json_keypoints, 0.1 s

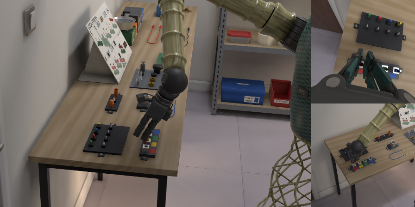R 732 -148 82, 36 -23 -90, -54 -84 0, 12. Base. Camera 1312 1313 962, -35 -83 -44, -93 37 5
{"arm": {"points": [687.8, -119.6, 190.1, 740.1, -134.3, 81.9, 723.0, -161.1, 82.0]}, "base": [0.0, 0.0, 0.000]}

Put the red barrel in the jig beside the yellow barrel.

{"arm": {"points": [683.3, -120.4, 181.7, 734.7, -132.9, 73.1, 721.3, -157.6, 73.2]}, "base": [0.2, 0.0, 0.000]}
